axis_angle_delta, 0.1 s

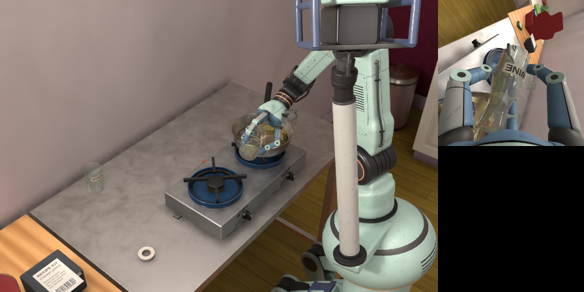R 265 147 208, 2 89 -45, 84 23 49, 54, tips 0 -36 147, 28 23 150, -27 18 149. Base. Camera -436 1124 1137, 51 -60 -62, -77 -64 -1

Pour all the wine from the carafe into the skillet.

position: 0.0 -0.1 0.2; rotation: 0.98 0.18 0.00 1.5; gripper: 3.9; thumb: 0.0 2.2 -0.8; index: -0.8 -1.4 -0.3; middle: 1.0 -0.9 -0.3
base: 0.0 0.0 0.0
